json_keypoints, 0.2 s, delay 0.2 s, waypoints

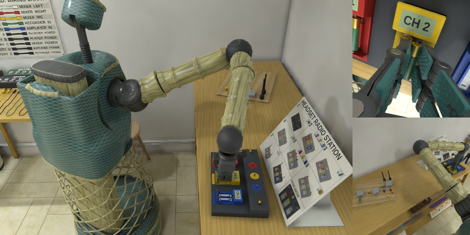R -97 -748 60, 23 13 -96, -89 -37 -26, 13. Base. Camera -880 -1000 901, 71 41 -57, 47 -88 -5
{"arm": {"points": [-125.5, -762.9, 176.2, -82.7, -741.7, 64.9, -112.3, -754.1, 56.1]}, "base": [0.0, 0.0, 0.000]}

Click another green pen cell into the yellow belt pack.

{"arm": {"points": [-126.3, -761.3, 171.3, -85.8, -742.1, 59.0, -110.7, -752.6, 51.8]}, "base": [0.0, 0.1, 0.000]}
